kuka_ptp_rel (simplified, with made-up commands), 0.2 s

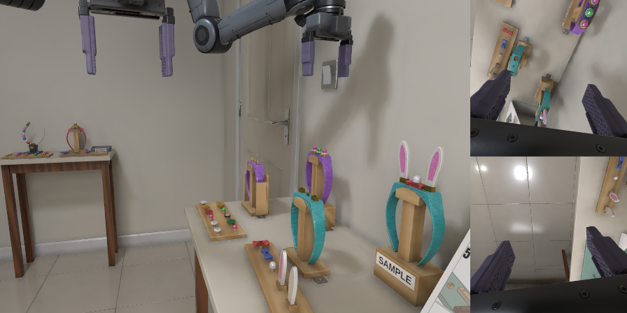R joints 28 -14 -26 68 1 -99 28, 531 25 408, 0 0 -100, 0 100 0, 94. L joints 6 9 26 100 16 -110 -42, 408 483 426, 0 0 -100, 0 100 0, 94. Torso joints 786. Base. Camera 1033 -37 366, -89 41 -18, 41 91 0

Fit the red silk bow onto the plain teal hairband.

R: PTP_REL {A1 -0.08, A2 -0.02, A3 -0.04, A4 0.05, A5 0.01, A6 -0.01, A7 0.03}
L: PTP_REL {A1 -0.06, A2 0.01, A3 0.05, A4 0.04, A5 -0.01, A6 -0.02, A7 -0.04}
SET_base({forward 42.3, left -43.7, turn_left 3.61})
